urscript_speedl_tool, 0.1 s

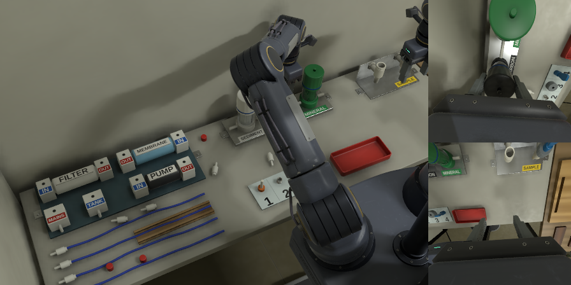R 538 1058 1022, 0 100 -1, 91 1 42, 60. L 190 1157 1061, 0 100 0, 47 0 -88, 58. Base. Camera 1281, 0 80 60, 100 0 0

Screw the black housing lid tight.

speedl(in_tool([0.000, 0.000, 0.000, 0.00, 0.00, 0.00]), a=5) # right
rq_move(115) # right
speedl(in_tool([-0.003, 0.003, -0.006, 0.00, 0.00, 0.20]), a=5) # left
rq_move(93) # left
set_base([0.000, 0.000, 0.00])
